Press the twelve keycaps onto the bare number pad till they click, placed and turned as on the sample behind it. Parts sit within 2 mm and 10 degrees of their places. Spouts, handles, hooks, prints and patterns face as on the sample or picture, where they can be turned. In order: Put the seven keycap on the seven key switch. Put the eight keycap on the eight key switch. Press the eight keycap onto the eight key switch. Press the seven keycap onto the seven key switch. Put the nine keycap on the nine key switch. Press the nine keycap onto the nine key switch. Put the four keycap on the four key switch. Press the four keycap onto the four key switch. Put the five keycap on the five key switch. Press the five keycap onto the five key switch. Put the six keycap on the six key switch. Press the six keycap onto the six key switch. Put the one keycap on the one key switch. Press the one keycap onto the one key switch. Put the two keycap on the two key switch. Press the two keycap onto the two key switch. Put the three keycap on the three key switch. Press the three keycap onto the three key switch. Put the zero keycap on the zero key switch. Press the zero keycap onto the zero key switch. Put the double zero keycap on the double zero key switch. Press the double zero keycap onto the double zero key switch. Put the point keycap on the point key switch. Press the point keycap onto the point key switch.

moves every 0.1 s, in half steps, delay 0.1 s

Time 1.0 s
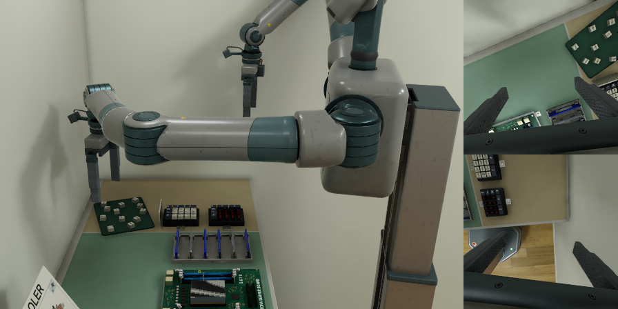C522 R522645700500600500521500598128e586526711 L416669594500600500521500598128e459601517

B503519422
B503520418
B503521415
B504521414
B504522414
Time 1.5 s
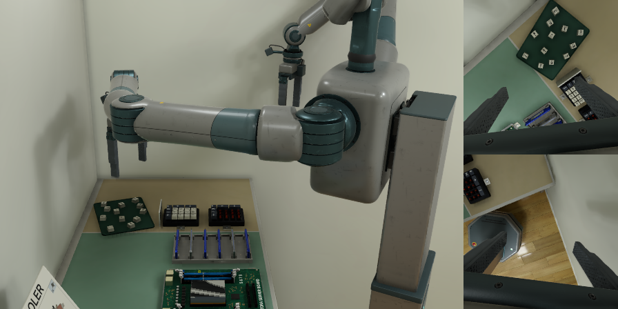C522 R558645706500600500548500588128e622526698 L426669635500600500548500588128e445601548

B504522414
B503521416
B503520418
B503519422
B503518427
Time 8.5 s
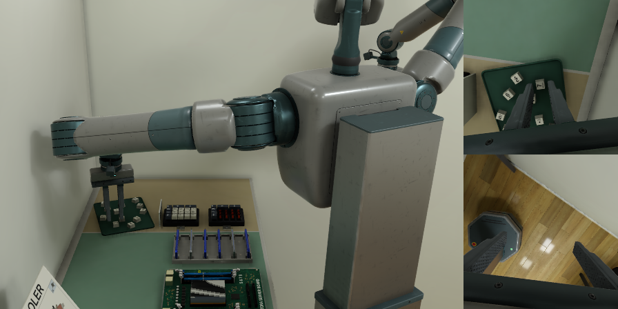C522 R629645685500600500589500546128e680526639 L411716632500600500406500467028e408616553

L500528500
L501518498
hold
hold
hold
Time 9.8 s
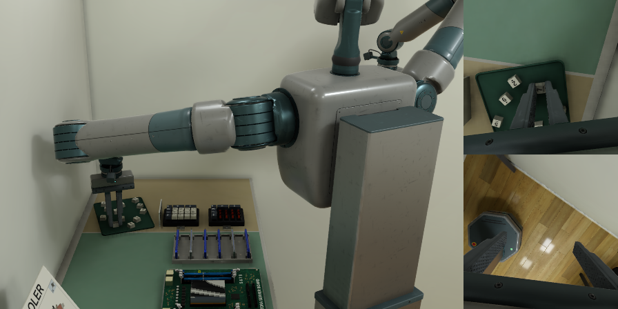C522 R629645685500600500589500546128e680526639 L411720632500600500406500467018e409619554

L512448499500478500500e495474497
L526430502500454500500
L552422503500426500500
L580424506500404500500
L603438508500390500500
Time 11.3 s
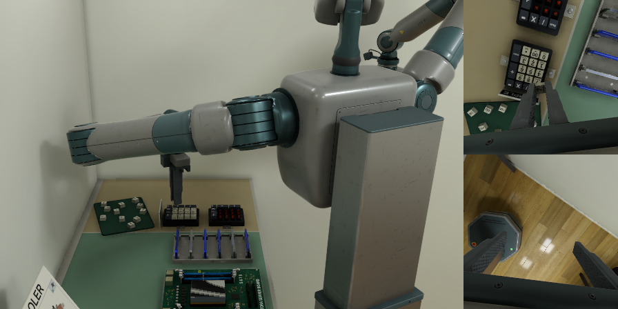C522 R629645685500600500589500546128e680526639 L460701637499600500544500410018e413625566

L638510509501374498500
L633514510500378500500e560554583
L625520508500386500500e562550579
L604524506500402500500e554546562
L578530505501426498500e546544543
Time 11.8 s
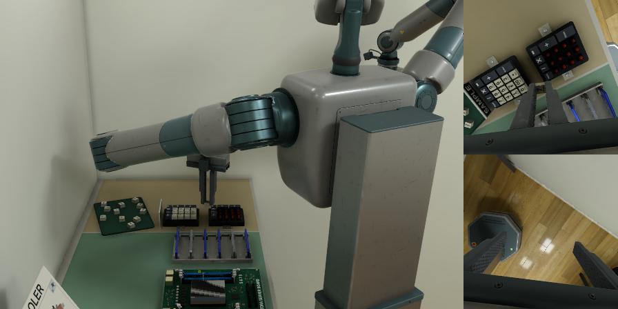C522 R630645685500600500589500546128e680526639 L487704640499600500597501476018e423635581

L548526501501450498500
L525518499501472498500
hold
hold
hold
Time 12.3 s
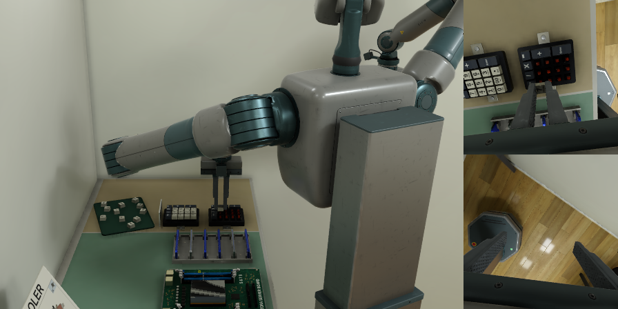C522 R630645685500600500589500546128e680526639 L495708640500600500600500504018e429642587

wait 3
L497500496
hold
L497500496
hold
hold
L499516497
L499532497
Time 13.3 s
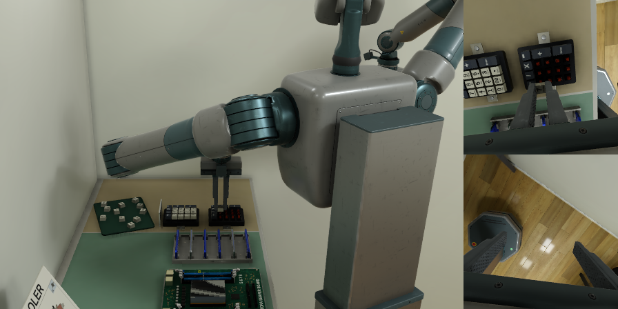C522 R630645685500600500589500546128e680526639 L495708640500600500600500504018e429642586

L499536497
L499528497
L499514497500500500500
hold
hold
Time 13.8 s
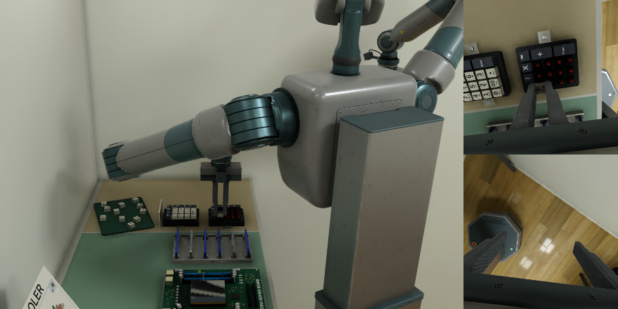C522 R630645685500600500589500546128e680526639 L495714640500600500600500504018e430644585

hold
L501498498500500500505
hold
hold
L499494497
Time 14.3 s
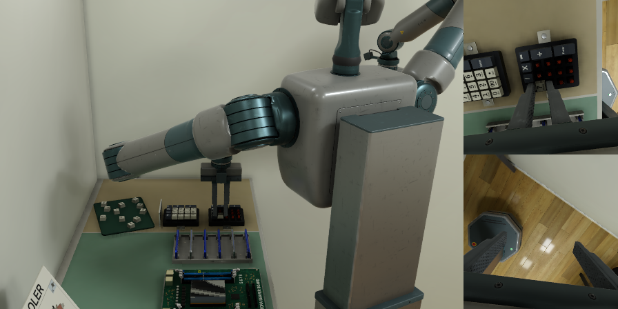C522 R630645685500600500589500546128e680526639 L495714640500600500600500504023e430645585

L499490497
L497488496
hold
hold
L499498497
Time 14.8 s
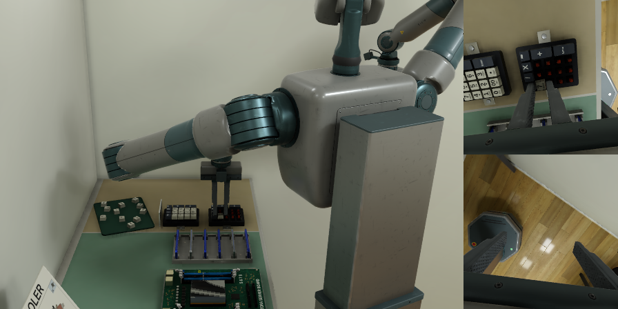C522 R630645685500600500589500546128e680526639 L495713640500600500600500504023e430644585

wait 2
L501500498500500500477
L501502498
L499506497
L499514497
L499526497
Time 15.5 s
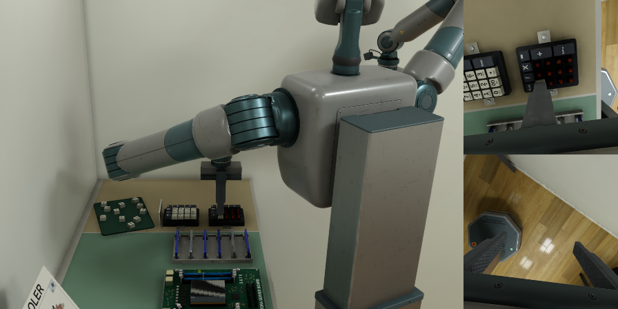C522 R630645685500600500589500546128e680526639 L495713640500600500600500504000e430644586

L499536497
L499536497
hold
hold
hold
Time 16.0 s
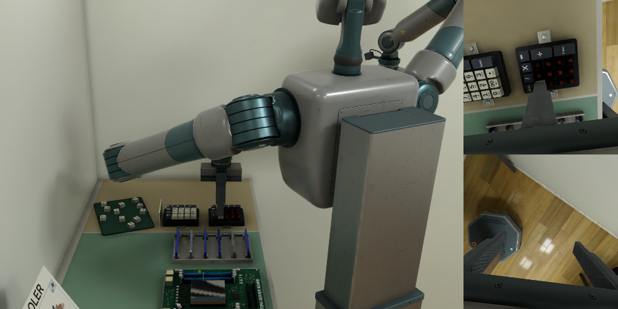C522 R630645684500600500589500546128e680526639 L495714640500600501600500504000e430645585

hold
hold
L495506496
L488478497500498500528
L465460499
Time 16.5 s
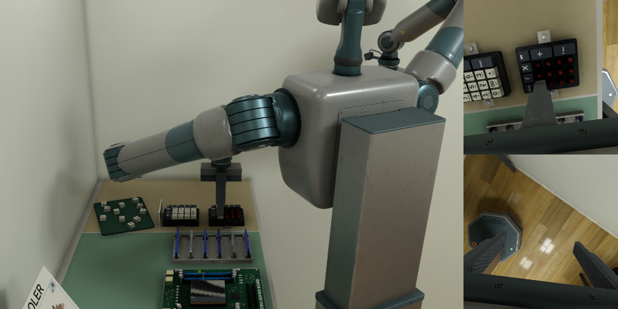C522 R630645685500600500589500546128e680526640 L495714640500600500600500504000e430645585

L436446498
L403444497
L379456497
L362470499500498500500e444448433
L353480504e448450432
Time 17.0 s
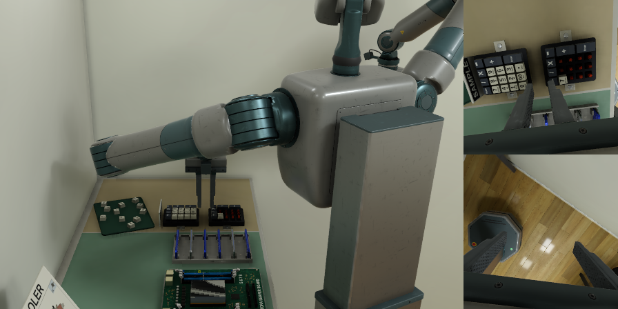C522 R630645685500600500589500545128e680526639 L480706640500600500600500505028e424639580

L351488505
L350490502500498500500
L350492502
L351494500
L351498500502498501500
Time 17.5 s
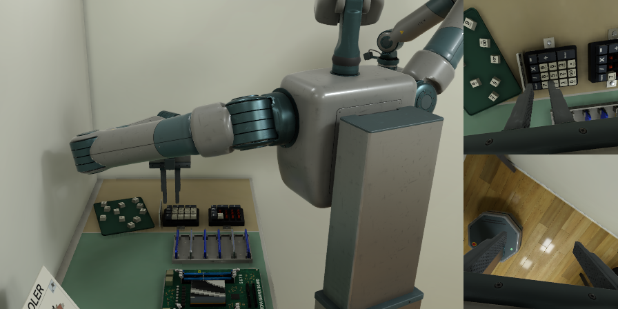C522 R630645685500600500589500546128e680526639 L455704641500600499600500506028e415630567

L351502500
L350506502
L350508502502498501500e490482484
L351514500
L352520501
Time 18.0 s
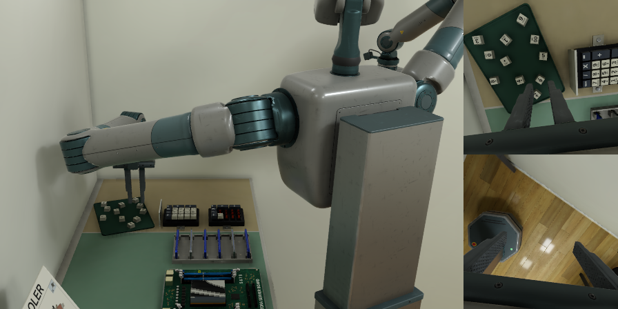C522 R629645685500600500589500546128e680526639 L427705642501600500600499507028e412627559

L364530500501498503500
L379538501
L411546499
L442546501501498503500
L471534499
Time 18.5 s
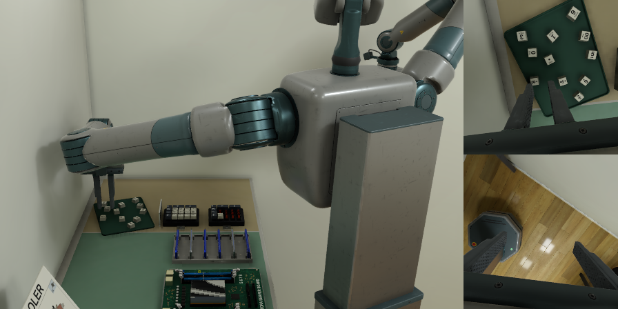C522 R629645685500600500589500546128e680526639 L400711643501600500600499508028e412627559

hold
hold
hold
L501500498500500500500
hold
hold
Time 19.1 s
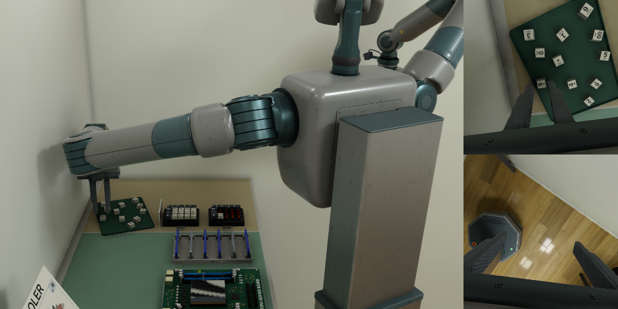C522 R629645685500600500589500546128e680526639 L398715643500600500600500509028e413629560

L501512498
L503526499
L503532499
L503526499
L501516498
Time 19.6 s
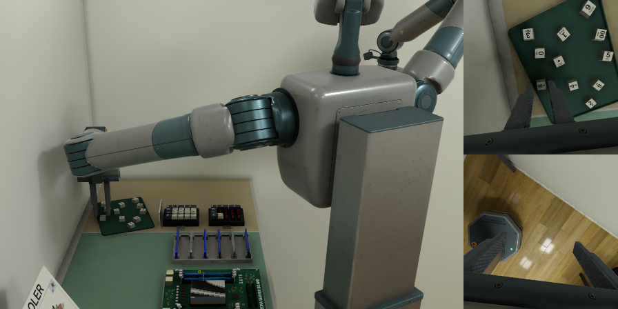C522 R629645685500600500589500546128e680526639 L398718643500600500600500508028e413630561

hold
hold
L501500498
L501500498500500500487
hold
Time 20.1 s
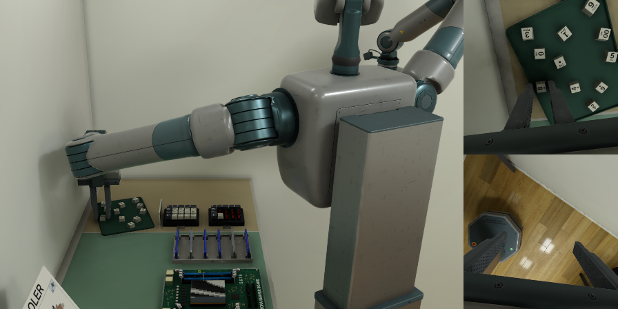C522 R629645685500600500589500546128e680526639 L398720643500600500600500509028e414631561

hold
hold
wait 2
L501486498
L504470497
L516444499500502500500
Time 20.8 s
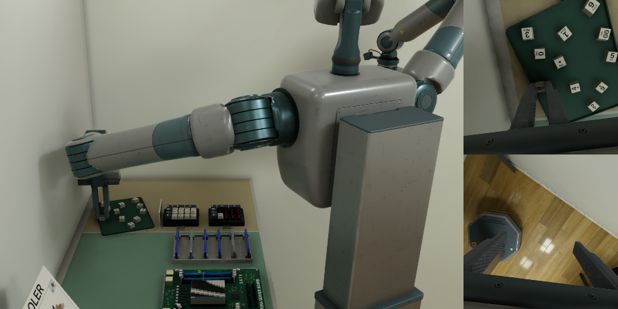C522 R629645685500600500589500546128e680526639 L398720643500600500600500509017e414631561

L536426500e487466489
L564422500e487466489
L561440499
hold
hold
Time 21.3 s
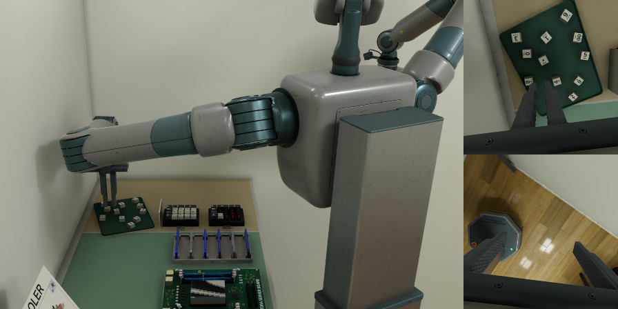C522 R629645685500600500589500546128e680526639 L406708643500600500600500508015e411626559

hold
hold
hold
L496490498
L490484497500500500513
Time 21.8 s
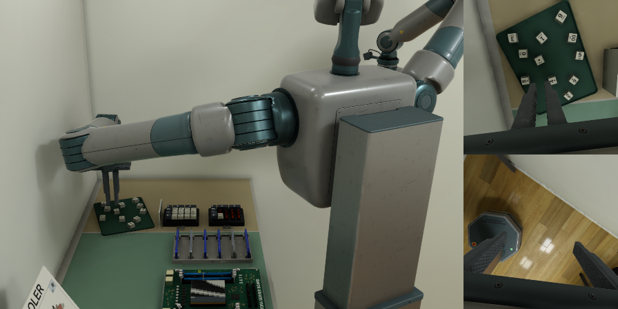C522 R629645685500600500589500546128e680526639 L407707643500600500600500508015e411625559

L470486498
L453498497
L448524497
L456548499
L474558498
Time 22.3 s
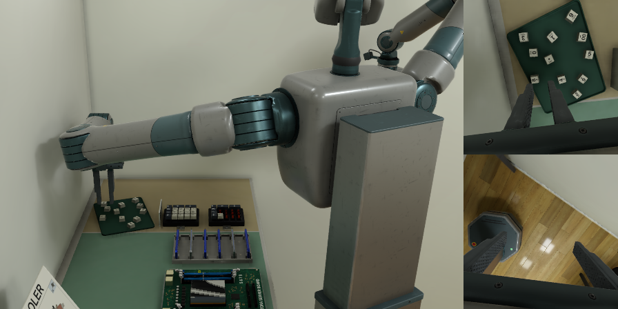C522 R629645685500600500589500546128e680526639 L401707643500600500600500508028e411625559

L486552497
L495532497
hold
hold
hold
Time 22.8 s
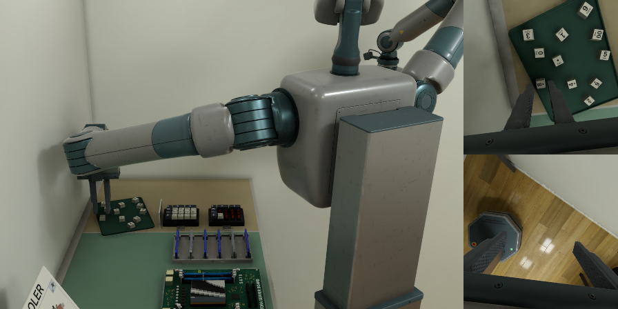C522 R629645685500600500589500546128e680526639 L398715643500600500600500508028e413629561

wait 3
L503498499
hold
hold
L502512501500498500500
L502526501
L502530501
L500526500
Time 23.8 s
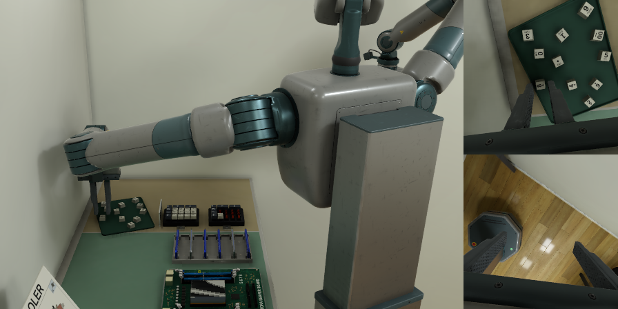C522 R629645685500600500589500546128e680526639 L398717643500600500600500508028e413630561

L500516500502500501500
hold
hold
hold
hold
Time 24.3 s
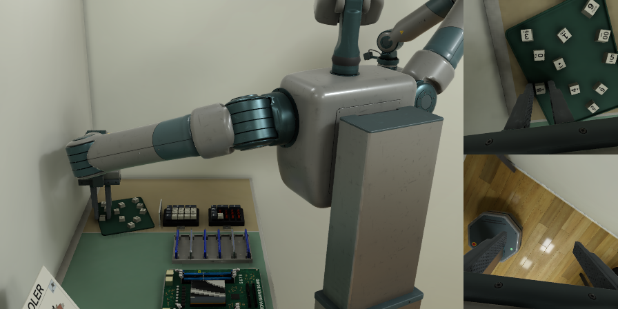C522 R629645685500600500589500546128e680526639 L398720643500600500600500508028e414631562

L501498498500500500487
hold
hold
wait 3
L501486498
L504470497
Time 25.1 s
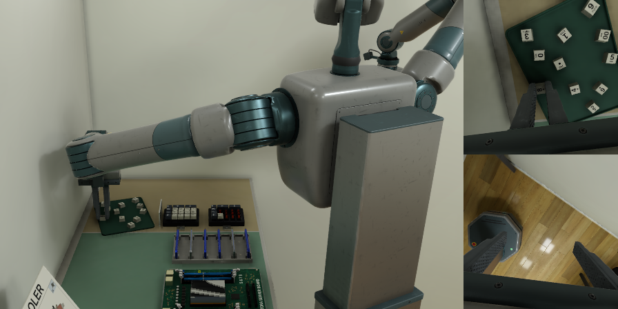C522 R629645685500600500589500546128e680526639 L398720643500600500600500508018e414631562

L517444497
L537426498e487466491
L571420501
L602424501
L631440501
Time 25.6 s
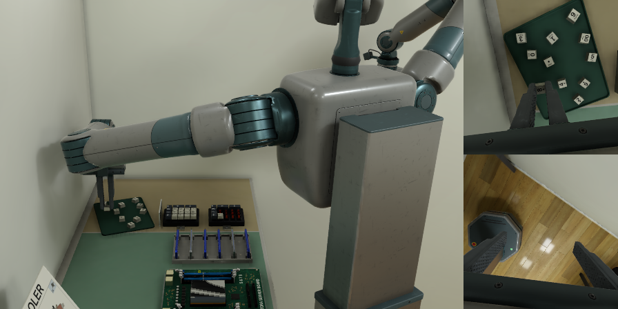C522 R629645685500600500589500546128e680526639 L402711643500600501600500509018e412627560

L645454504500502500500
L652468503
L655478502e511508532
L657486503499502497500e516512541
L657490501e520516550
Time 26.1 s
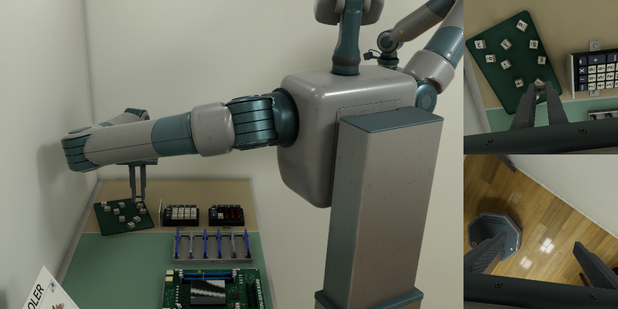C522 R629645685500600500589500546128e680526639 L431702644499600501600501508018e412626561

L658494504499502497500e526522560
L658498504e531526564
L657502503
L657506501
L657510501500502500500
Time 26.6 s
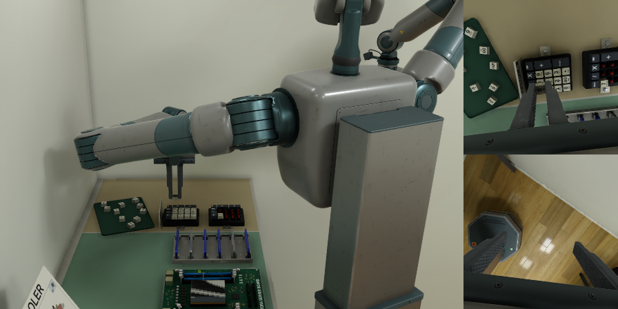C522 R630645685500600500589500546128e680526639 L461702646500600500600500507018e417630571

L655514502
L646522502
L631530501501502498500
L600538500
L567538499
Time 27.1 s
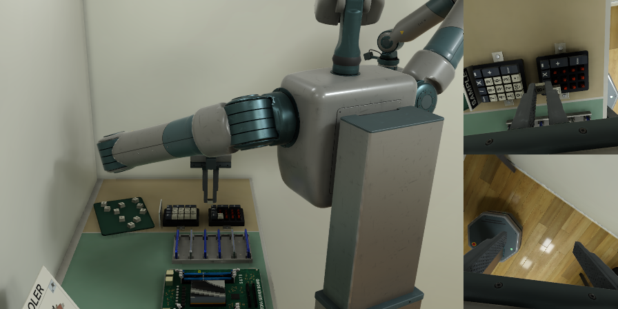C522 R630645685500600500589500546128e680526639 L489706647499600500600501506018e427638586

L537530498
hold
hold
hold
hold
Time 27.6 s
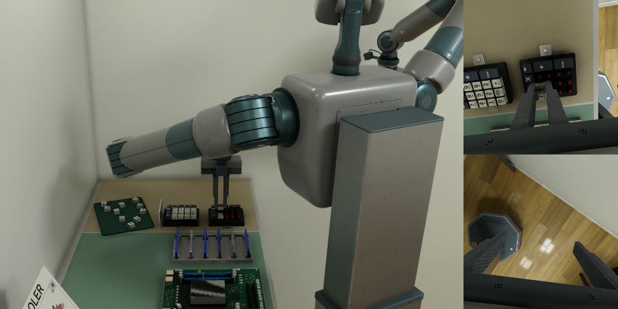C522 R630645685500600500589500546128e680526639 L495710647500600501600500505018e432643589

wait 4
L497498496
hold
hold
L498510495
L499518493e500500500
L499522493e501504498
L498516495
L497508496500500500500
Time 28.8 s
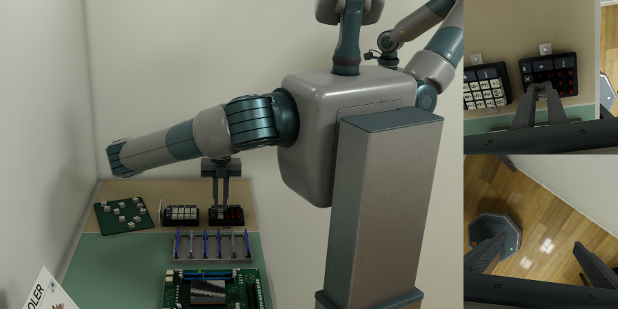C522 R630645685500600500589500546128e680526639 L495713646500600500600500505018e432643589

hold
hold
hold
L499500497500500500505
hold
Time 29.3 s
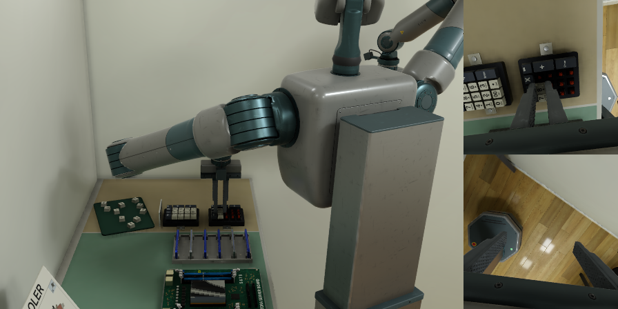C522 R630645685500600500589500546128e680526639 L495714646500600500600500505018e432643589

hold
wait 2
L499492497
L500488496
hold
hold
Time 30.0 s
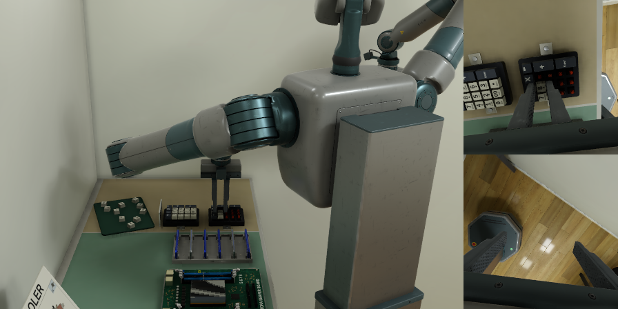C522 R630645685500600500589500546128e680526639 L495713646500600500600500505023e432643589

hold
hold
L498500499500500500477
hold
L500506500
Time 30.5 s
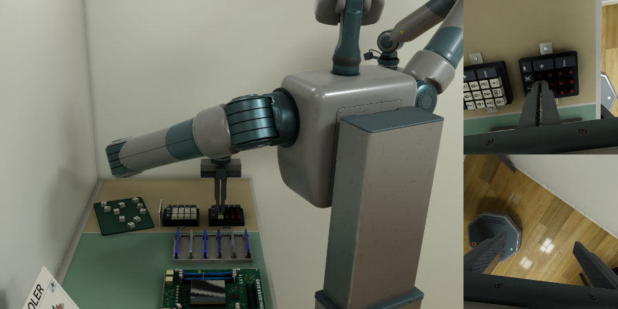C522 R630645685500600500589500546128e680526639 L495713646500600500600500505000e432643589

L500514500
L501532498
L499546497
L499548497
hold
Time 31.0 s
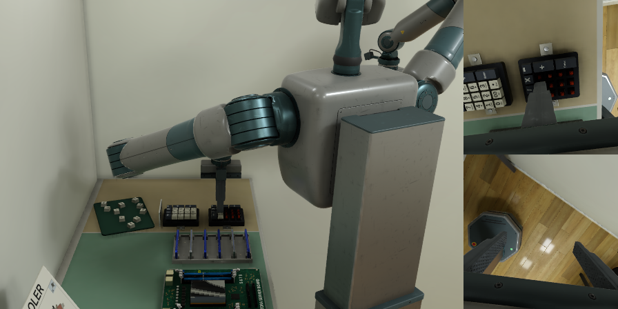C522 R630645685500600500589500546128e680526639 L495714646500600501600500505000e432644589

hold
hold
hold
hold
L499514497
L500488496
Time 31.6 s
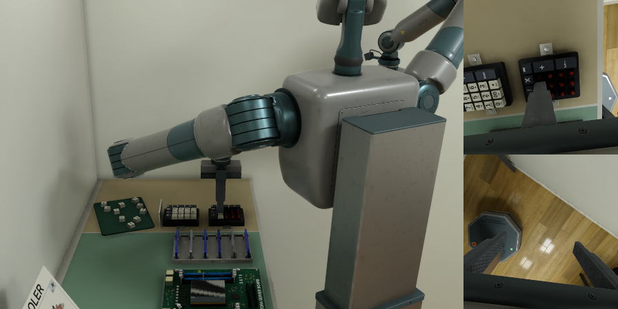C522 R630645685500600500589500546128e680526640 L495714646500600500600500505000e432644589

L499480488
L500478478
L501482467
L504494460
L502510468
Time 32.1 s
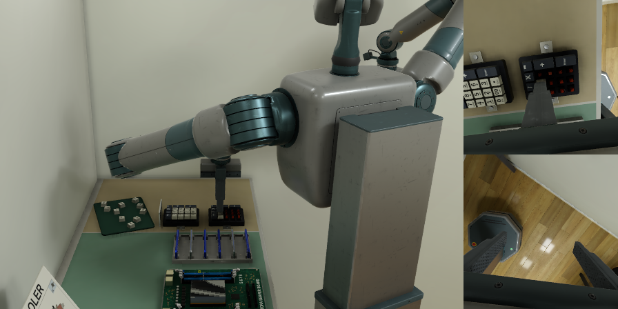C522 R629645686500600500589500545128e680526639 L495712644500600500600500505000e431643588

L501522480
L499538493
L499548497
L499548497
hold
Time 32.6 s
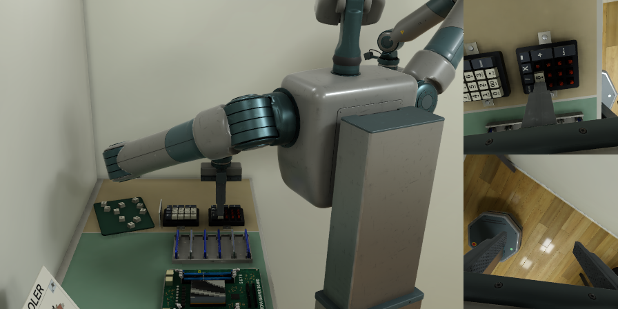C522 R630645685500600500589500546128e680526639 L495714641500600500600500505000e430645585

hold
hold
L499546497498500499500
hold
L495540497
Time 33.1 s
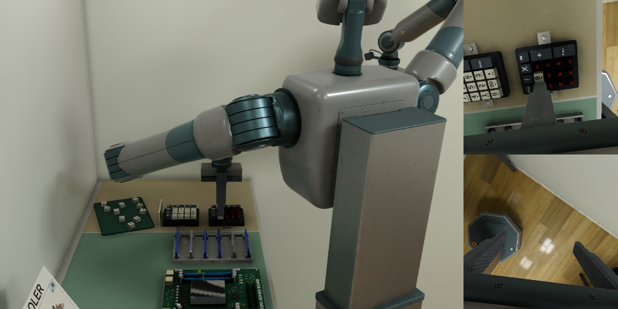C522 R630645685500600500589500546128e680526640 L495714641500600501600500505000e431645586

L492510498
L484480501498500499528e490480502
L466460510500508500500
L444444524500516500500
L415442537502524501500
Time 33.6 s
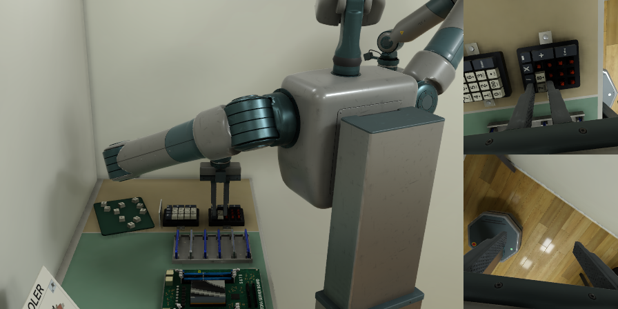C522 R629645686500600500589500546128e680526639 L494713641500600499600500504028e430644586

L393454546500528500500
L376470553501530498500
L365480558500530500500
L362490559502528501500
L361492561502528501500
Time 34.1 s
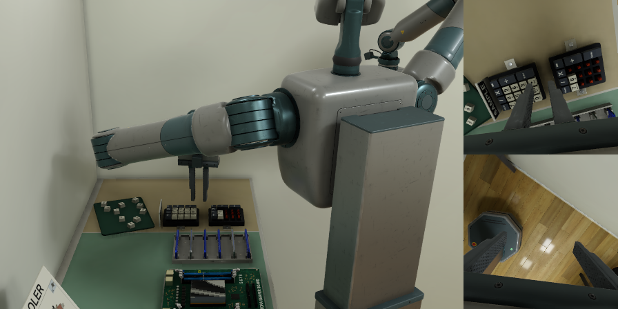C522 R630645685500600500589500545128e680526639 L475705650500600499599500487028e423634583

L364496560502528501500
L364496560502530501500
L364496560502530501500e499472515
L364500560502530501500
L364504560502530501500
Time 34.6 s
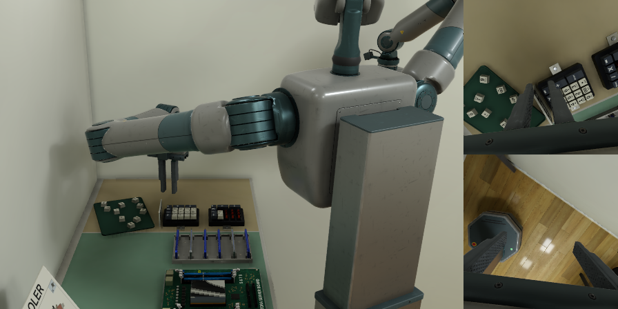C522 R630645685500600500589500545128e680526639 L451704661500600499596499470028e421628582

L366510559502530501500
L381530553502530501500
L400548545501528503500
L430558528501526503500
L459556516503522504500
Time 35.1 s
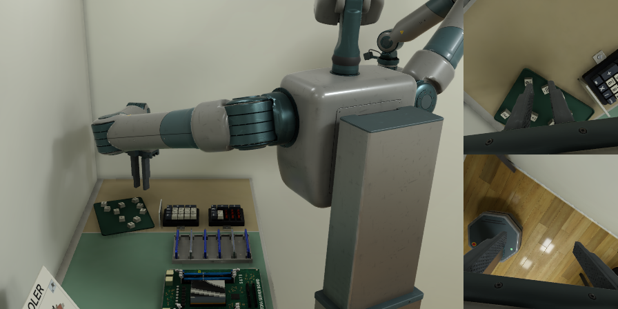C522 R629645685500600500589500546128e680526639 L424708673501600499587498451028e425626589

L481540506503516504500
L493524501
hold
hold
L501500498500500500500
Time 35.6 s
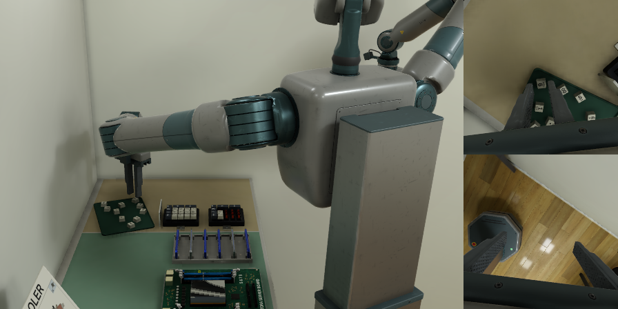C522 R630645685500600500589500546128e680526639 L419715675500600500582500442028e428629592

hold
hold
L502512496
L502526496
L502532496
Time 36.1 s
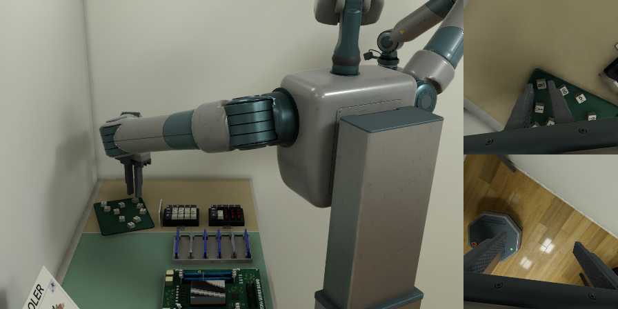C522 R630645685500600500589500546128e680526639 L419716675500600500582500442028e428630592

L501526498
L501516498
hold
hold
L500500496
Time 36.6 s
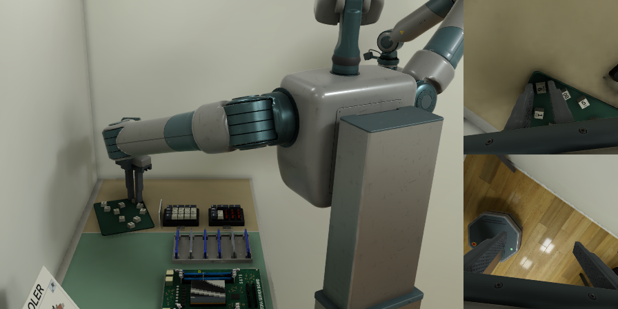C522 R630645685500600500589500546128e680526639 L420720676500600500582500442028e429632593

L500500496500502500487
hold
hold
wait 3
L499486497
L504470495500498500500
